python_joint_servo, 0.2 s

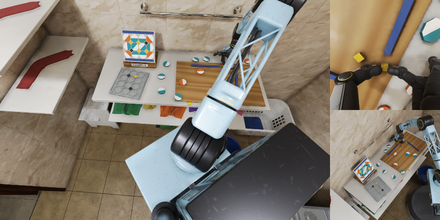R joints 67 54 11 86 -12 38 -32, 455 -656 17, 4 -1 -100, 95 -32 5, 12, tips 0 -19 158, 30 115 164, 0 16 160, -30 116 164. Torso joints 540. Camera -5 167 853, 40 -26 -88, -55 -84 0
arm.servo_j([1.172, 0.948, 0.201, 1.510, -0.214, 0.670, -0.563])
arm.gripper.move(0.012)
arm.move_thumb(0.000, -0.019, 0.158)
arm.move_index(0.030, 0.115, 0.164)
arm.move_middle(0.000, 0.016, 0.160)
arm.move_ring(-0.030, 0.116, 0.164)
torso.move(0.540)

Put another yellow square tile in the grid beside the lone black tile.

arm.servo_j([1.172, 0.946, 0.201, 1.510, -0.213, 0.672, -0.564])
arm.gripper.move(0.000)
arm.move_thumb(0.000, -0.016, 0.156)
arm.move_index(0.030, 0.107, 0.169)
arm.move_middle(0.000, 0.011, 0.158)
arm.move_ring(-0.030, 0.109, 0.169)
